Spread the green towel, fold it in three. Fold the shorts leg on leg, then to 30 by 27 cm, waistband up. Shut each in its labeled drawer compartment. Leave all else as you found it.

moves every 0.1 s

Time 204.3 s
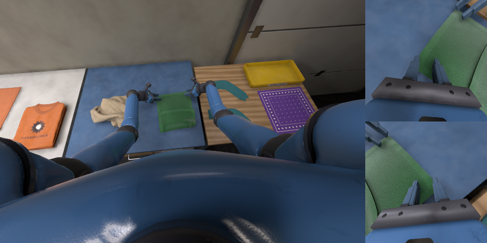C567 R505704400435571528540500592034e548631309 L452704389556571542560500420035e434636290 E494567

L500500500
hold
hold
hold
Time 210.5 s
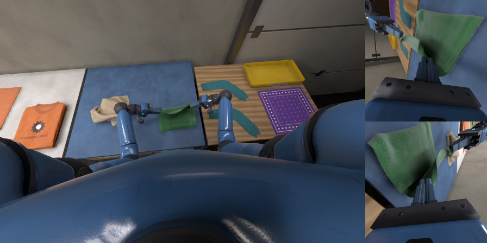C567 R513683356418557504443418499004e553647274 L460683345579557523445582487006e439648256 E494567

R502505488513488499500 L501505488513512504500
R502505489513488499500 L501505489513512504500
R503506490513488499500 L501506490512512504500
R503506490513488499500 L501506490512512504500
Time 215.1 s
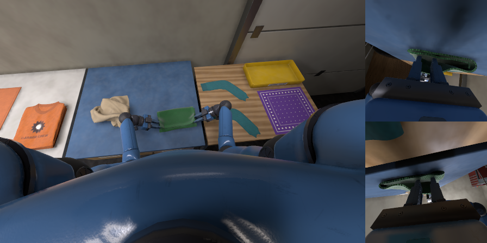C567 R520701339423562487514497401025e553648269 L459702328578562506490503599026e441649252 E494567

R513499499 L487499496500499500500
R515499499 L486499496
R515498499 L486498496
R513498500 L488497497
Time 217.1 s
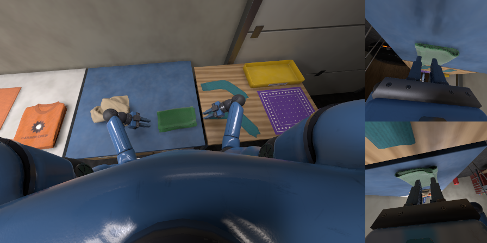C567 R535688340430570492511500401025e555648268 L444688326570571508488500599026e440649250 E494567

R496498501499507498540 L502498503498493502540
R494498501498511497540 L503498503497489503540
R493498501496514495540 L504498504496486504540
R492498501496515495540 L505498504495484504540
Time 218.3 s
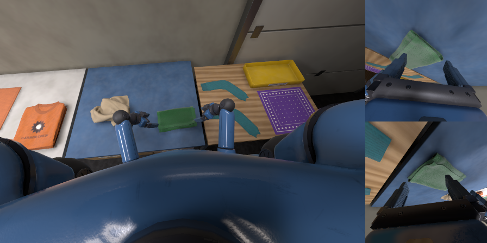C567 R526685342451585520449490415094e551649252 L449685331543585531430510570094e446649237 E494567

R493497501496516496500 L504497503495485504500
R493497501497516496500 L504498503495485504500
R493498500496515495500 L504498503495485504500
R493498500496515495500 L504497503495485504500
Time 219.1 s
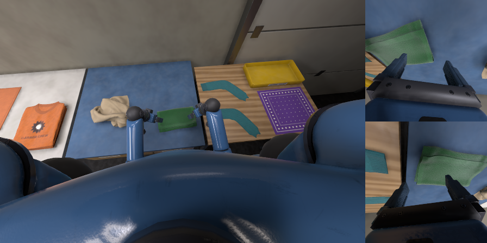C567 R520683342475593527415492447094e552649252 L453683334518593532405507532094e444649238 E494567

R493497500496515495500 L504497502495485504500
R493498499496515495500 L504497502495485504500
R493498499496515495500 L504497502496485504500
R495497499497512496500 L503498501496488503500
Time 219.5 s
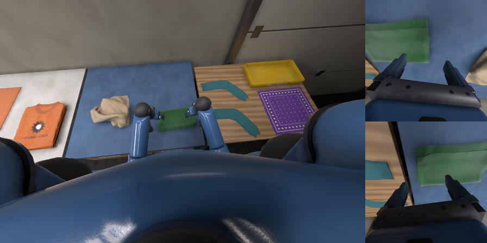C567 R516682342491596525404498472094e551649257 L455682335503596527400502505094e444649243 E494567

R496498499498509498500 L502499501497492502500
L501499500499496501500
hold
R500499500500500500500
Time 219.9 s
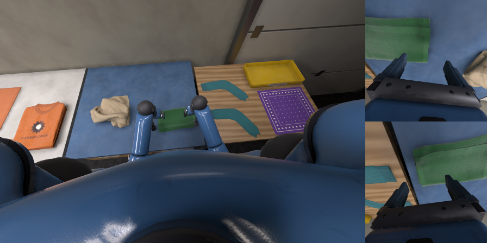C567 R515682342494597524402499480094e550649258 L455681335499597525400500497094e445649245 E494567

hold
R500499500
R500496500e500496500 L500496500e500496501
R500488500e500488500 L500488500e500488501
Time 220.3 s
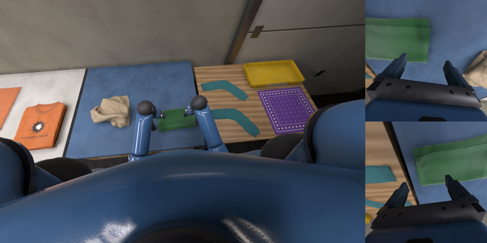C567 R515681342494597524402499480094e550649258 L455681335499597525400500497094e445649245 E494567

R500480500e500481500 L501480500e500481501
R500475499e500479501 L501475500e500479502
R500475499e499479501 L500475500e500480502
R500478500e499480501 L499478499e500480501
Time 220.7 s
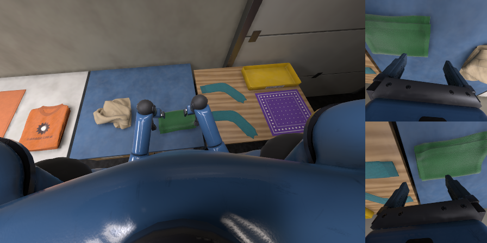C567 R515680342494597524402499480094e549649259 L455680335499597525400500497094e445649246 E494567

R500480500e500480501 L500480500e500480500
R500480500e500480500 L500481500e500480501
R500481500e500480500 L500481500e500480500
R500484500e500480499 L500483499e500480499
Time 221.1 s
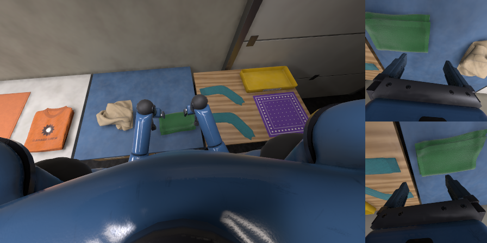C567 R515680342494597524402499480094e550648259 L455680335499597525400500497094e445648245 E494567

R500490500e501484498 L500490499e500483498
hold
hold
hold
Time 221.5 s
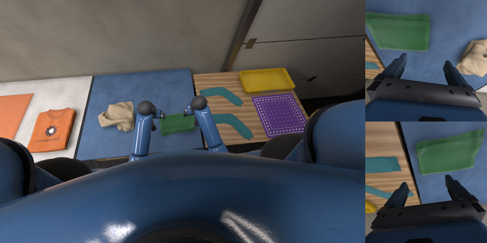C567 R515682342494597524402499480094e550649259 L455682335499597525400500497094e444649245 E494567

hold
hold
B500501500
B500505500
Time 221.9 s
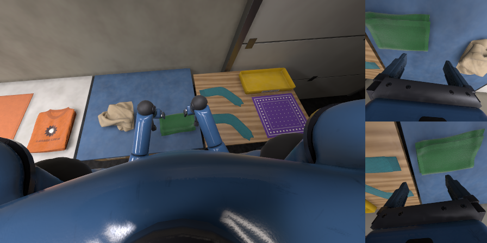C567 R515681342494597524402499480094e550649258 L455681335499597525400500497094e444649245 E494567

B500511500
B500518500
R497499499500500499500 L497500500 B499524500
R497499499 B499530500
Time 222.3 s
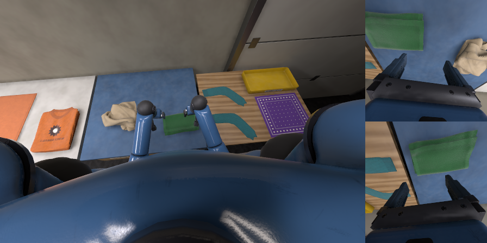C567 R515681341495597524402500480094e550649258 L455681335499597525400500497094e445649245 E494567

B499535500
B499540500
B498543501
B498547501
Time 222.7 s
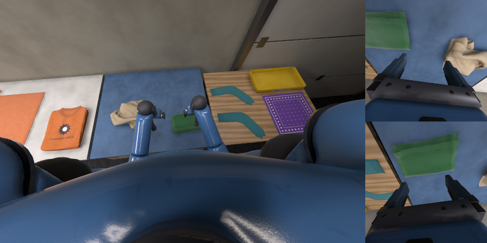C567 R515681342495597524402500480094e549649258 L455681335499597525400500497094e444649245 E494567

B498550500
B498553500
B498555500
B498557500
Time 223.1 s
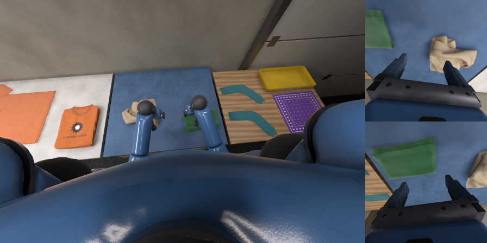C567 R515681342495597524402500480094e553649259 L455681335499597525400500497094e448649245 E494567

B498557500
B498557501
B498556501
B498555500
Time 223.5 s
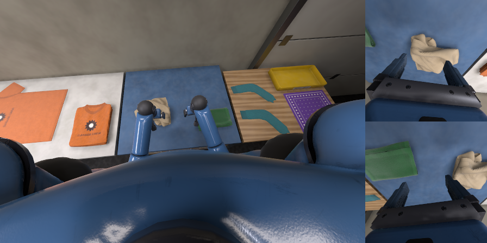C567 R515681342495597524402500480094e553649259 L455681335499597525400500497094e448649245 E494567

B498553500
B498550500
B499547500
B499543500
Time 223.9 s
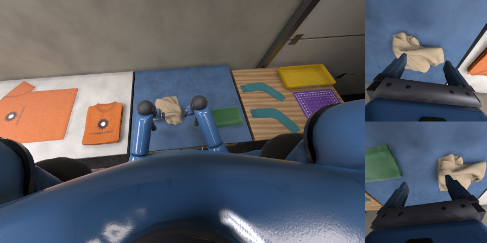C567 R515681342495597524402500480094e553649259 L456681335499597525400500497094e448649245 E494567

B499539501
B498534501
B499528500
B499522500
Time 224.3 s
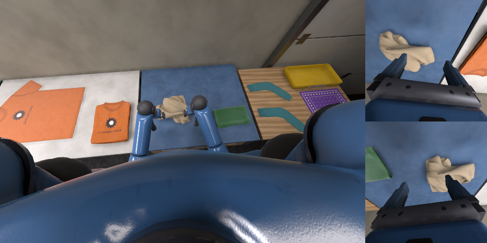C567 R515681342495597524402500480094e552649259 L456681335499597525400500497094e447649245 E494567

B500517500
B500511500
B500505500
hold
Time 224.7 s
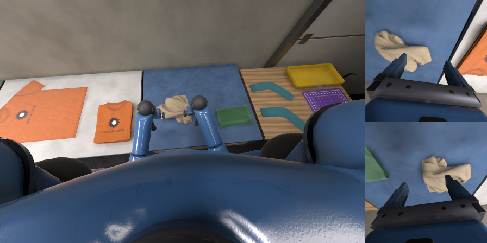C567 R515681342495597524402500480094e550649258 L456681335499597525400500497094e445649245 E494567

hold
hold
hold
hold
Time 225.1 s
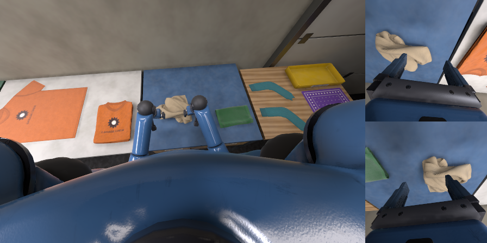C567 R515681342495597524402500480094e549649259 L455681335499597525400500497094e444649245 E494567

R497504499502499500476 L500505501502500500476
R495509497503499501500 L501510502504500500500
R494515494505499502500 L503514502506500500500
R493519493507498502500 L505518503508500500500
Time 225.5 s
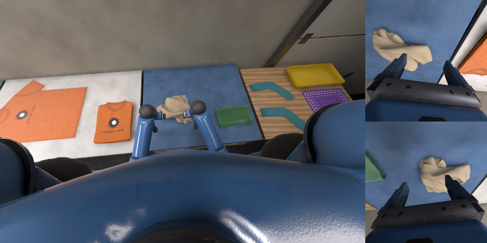C567 R513687340493595530402499478084e552649254 L456686336499595532400500497089e444649241 E494567

R492520493508497502500 L505520504509500500500
R491519494508497502500 L503520504509500500500
R490520494508497502500 L503520504509500500500
R490521493508497502500 L504521504509501500500
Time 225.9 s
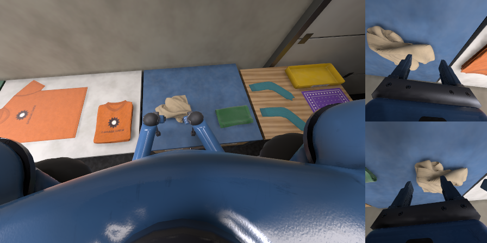C567 R509696337489591541404500474070e556649246 L458696338499590544400500497070e443649235 E494567

R491520493507498502500 L504521504509501500500
R491519493507498502500 L503519504509500500500
R491520493508497502500 L504519503509500500500
R491519494508497502500 L504519504509500500500
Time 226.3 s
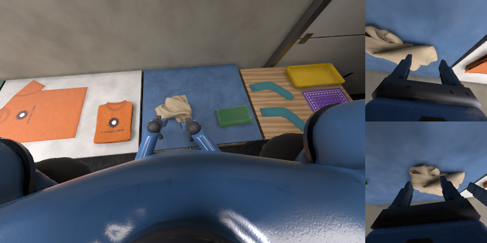C567 R504705334484585550405500470070e561648242 L460705340499583556400500498070e441648230 E494567

R493516495506498502500 L503516503507500500500
R495511496504499502500 L502511502505500500500
R497505498502499501500 L501505501503500500500
hold
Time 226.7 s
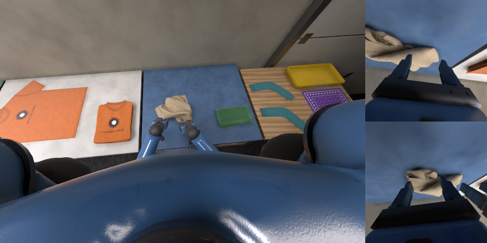C567 R503709333482582554405500468070e564647240 L460709340499579561400500498070e440648228 E494567

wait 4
R501500500
hold
hold
hold
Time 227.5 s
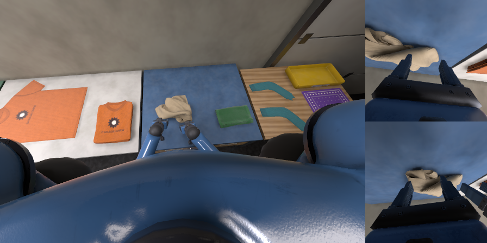C567 R503709333482582554405500468070e564647240 L460709340499579561400500498070e440648228 E494567

R506500503499502502482
R512500507497503504500
R516501511496504507500
R519502514495505509500
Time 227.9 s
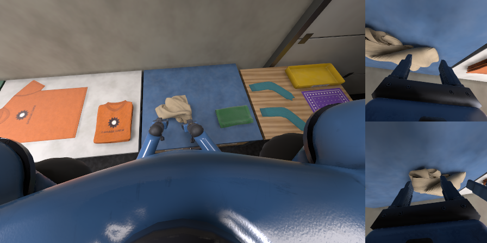C567 R506709335480583552404495471070e562647238 L460709341499579562400500498070e440648228 E494567

R518504515495506509500
R515504514495506509500
R512504513495505509500
R509505512494505509500
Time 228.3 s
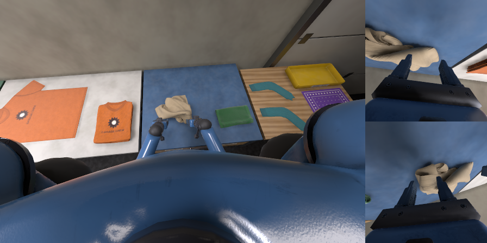C567 R514711342471583547405477481052e556648240 L460709341499579562400500498070e440648228 E494567

R504506511495506509500
R501507511496505507500
R499510510497502504500
R497513510
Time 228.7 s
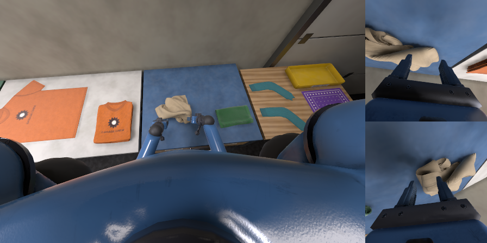C567 R515715347465583543407466489052e553649245 L460709341499579562400500498070e440648228 E494567

R494516509
R492517508
R492515506
R493511504
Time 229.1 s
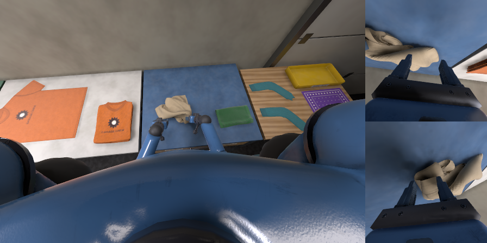C567 R512721350464583543407466489052e552649251 L460709340499579561400500498070e440648228 E494567

R496506502 L500500500
hold
hold
hold
hold
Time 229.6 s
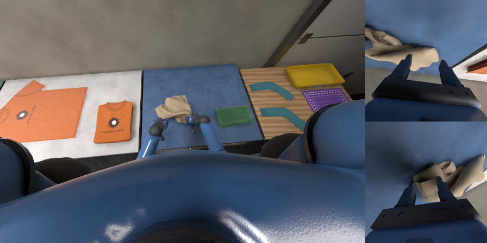C567 R511723351465583543407466489052e552649253 L460709341499579562400500498070e440648229 E494567

R500497500
R501494500
R501493501500501500500
R501493502
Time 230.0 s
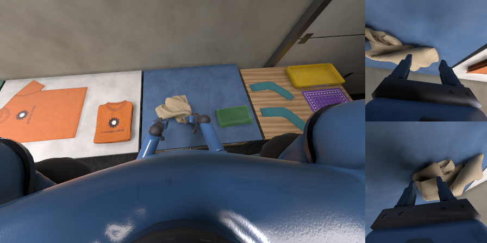C567 R511721351465583543407466490052e552649252 L460709341499579561400500498070e440648228 E494567

R501495503
R501499504500500500494
R500501505
R500503504
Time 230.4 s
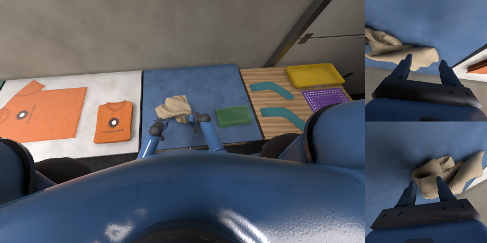C567 R511721353465583544407466490052e552649253 L460709341499579562400500498070e440648229 E494567

R500502502
R500500501
hold
hold
hold
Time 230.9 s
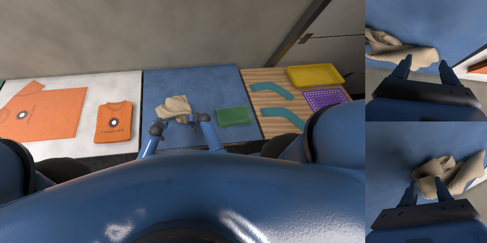C567 R512721354465583544407466490046e552649254 L460709341499579561400500498070e440648228 E494567

hold
R500500500500500500494
hold
hold
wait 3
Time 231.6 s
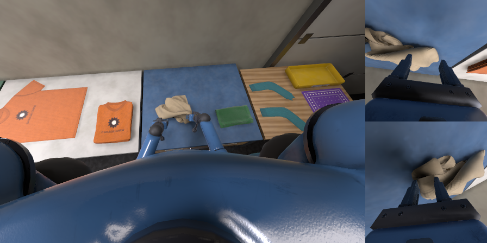C567 R512721354465583544407466490040e552649254 L460709341499579562400500498070e440648228 E494567

R500500500500500500493
hold
hold
hold
R500500500500500500494
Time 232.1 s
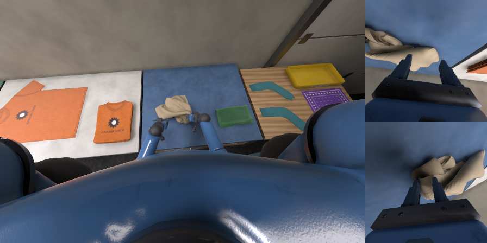C567 R511721354465583544407466490033e552649254 L460709341499579561400500498070e440648228 E494567

hold
hold
hold
R500500500500500500494
hold
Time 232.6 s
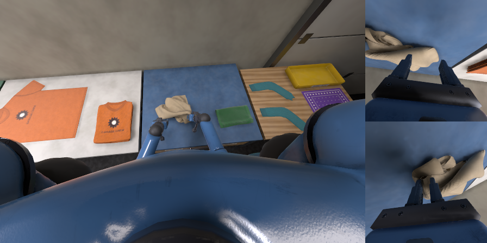C567 R511721354465583544407466490021e552649254 L460709341499579561400500498070e440648228 E494567

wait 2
R500500501500500500493
hold
R500500500
hold
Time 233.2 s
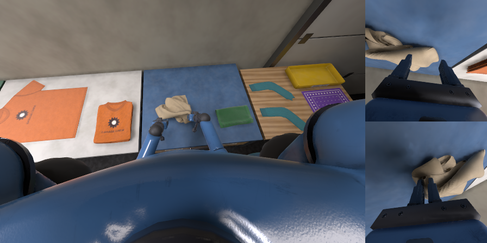C567 R511722354465583544407466490014e551649254 L460709341499579561400500498070e440648228 E494567

R500500500500500500493
R499500500500500500493
hold
R500500500
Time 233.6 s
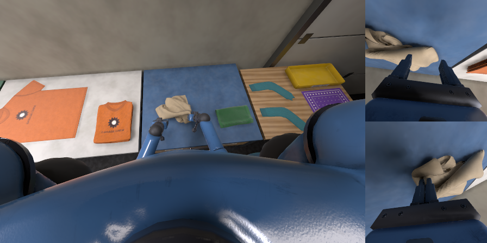C567 R511722354465583544407466490006e551649254 L460709341499579561400500498070e440648228 E494567

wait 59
R500499500
R501494500
R502488500500500499500
R504482500501500497500
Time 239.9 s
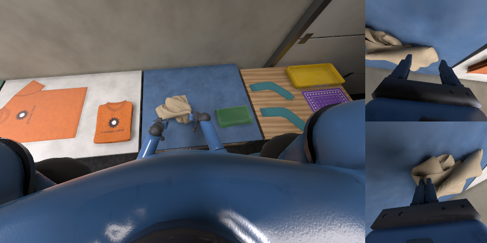C567 R512719354465583544406466490006e552649254 L460709341499579561400500498070e440648228 E494567

R506477501502500495500
R507474501503500494500
R507474501503500492500
R508474501504501491500
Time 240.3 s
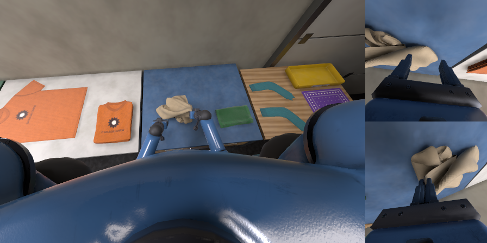C567 R515708354473584547404476489006e553649251 L460709341499579562400500498070e440648228 E494567

R509474500504501492500
R510475499504500492500
R510475500504500492500
R511474500504501492500
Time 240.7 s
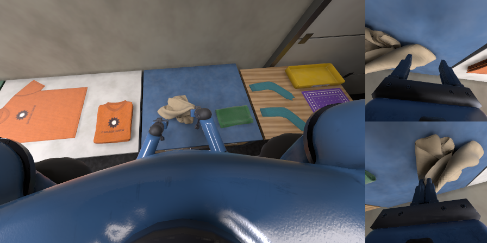C567 R519697354484584552401489488006e554649248 L460709341499579561400500498070e440648228 E494567

R511476499504501492500
R510481499503501493500
R507486499502500495500
R504492500
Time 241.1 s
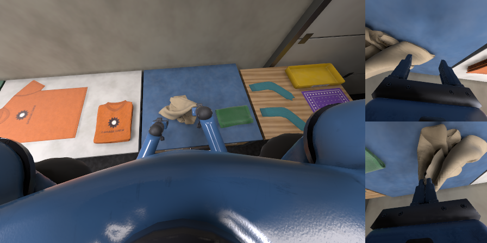C567 R523689354493583556401499489006e554649247 L460709341499579562400500498070e440648228 E494567

R501498500501500499500
hold
hold
R500499500
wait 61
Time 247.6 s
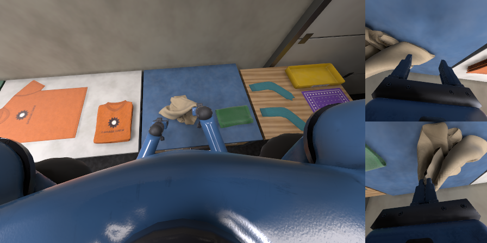C567 R523688354494582557401500489006e554649246 L460709341499579561400500498070e440648228 E494567

R499492504502500500500 L498495501501503500500
R498483510503499501500 L496489502503505500500
R497473516504498501500 L494483503505508499500
R496467520505497501500 L493479504506510499500
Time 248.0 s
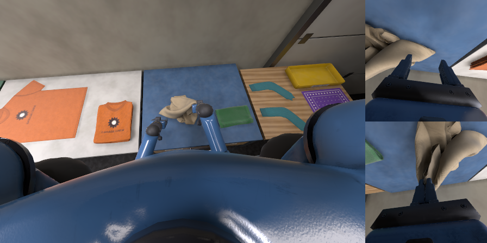C567 R522681358492580560401500487006e553649249 L459704341504576565400501505070e441648226 E494567

R495465521506497501500 L493476505507511499500
R495465522506498501500 L495475507507512499500
R495465522506498501500 L497475508507512499500
R495466523507497501500 L499475508507511499500
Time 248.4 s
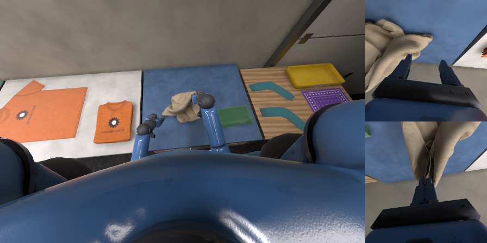C567 R520665368488574566401500483006e550649258 L456694344517569570403501523070e444647223 E494567

R495467523507497501500 L500475509507512498500
R494467523507497501500 L501475510506513498500
R493467523507497501500 L503473511506513497500
R493468523507498502500 L505473512506513496500
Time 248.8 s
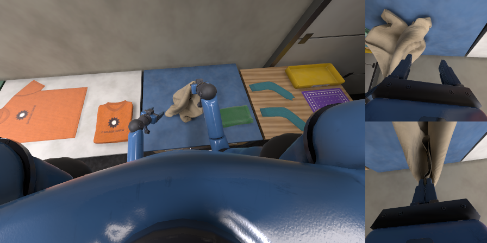C567 R517651378484567573402500478006e547648268 L457682349533561572409501541070e446648227 E494567

R492469523507498502500 L506473513506514497500
R492469524508497502500 L506472515506514497500
R492469524508497502500 L508472516506514496500
R492471523507497502500 L509473516505513496500
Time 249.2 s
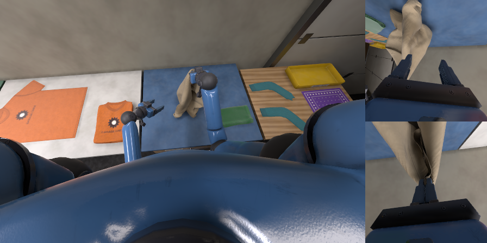C567 R514637389479558579403500474006e545646278 L460670355551552568420501560070e445649237 E494567

R493477518506498501500 L507478513504510497500
R495483513505499501500 L506484509503507498500
R497491506 L504491504502504499500
hold
